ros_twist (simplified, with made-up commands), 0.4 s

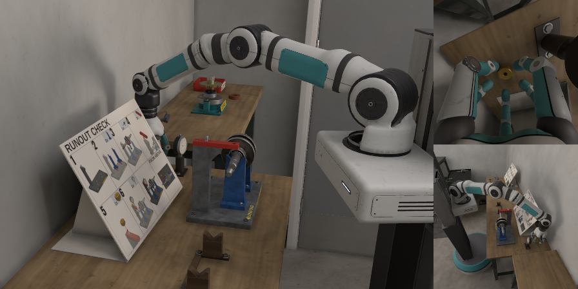R 578 -505 42, -1 0 -100, 1 100 0, 53, tips 0 -34 147, 33 -11 147, 20 28 147, -20 28 146, -33 -11 147. Base. Camera 515 1033 657, -9 -94 -34, -100 9 3

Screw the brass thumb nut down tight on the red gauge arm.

twist: {linear: {x: 0.001, y: 0.002, z: -0.053}, angular: {x: 0.00, y: 0.00, z: 0.00}}
gripper: {position: 0.036}
thumb: {thumb_x: 0.000, thumb_y: 0.011, thumb_z: -0.005}
index: {index_x: -0.017, index_y: 0.006, index_z: -0.007}
middle: {middle_x: -0.009, middle_y: -0.013, middle_z: -0.007}
ring: {ring_x: 0.009, ring_y: -0.013, ring_z: -0.007}
little: {little_x: 0.017, little_y: 0.007, little_z: -0.007}
cmd_vel: {linear: {x: 0.000, y: 0.000}, angular: {z: 0.000}}
